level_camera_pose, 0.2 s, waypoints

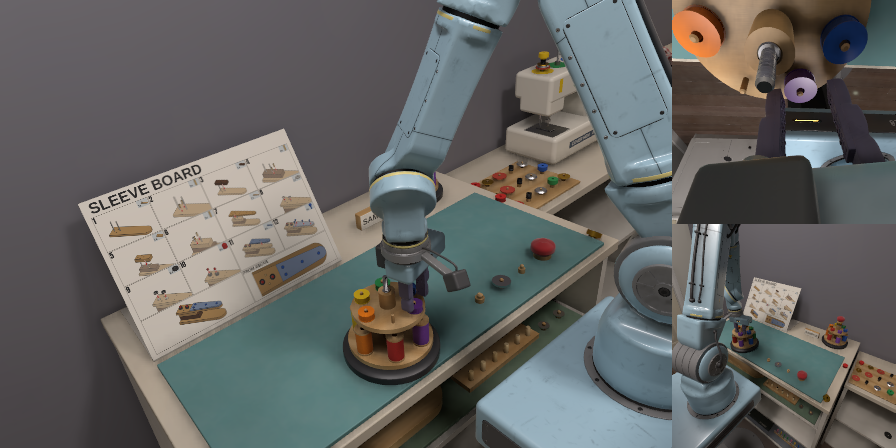R 48 516 621, 0 100 0, 62 0 79, 32. Camera 645, -6 51 86, 99 12 0
R512629405500600500562500579032

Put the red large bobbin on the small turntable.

R512621406500600500562500579032
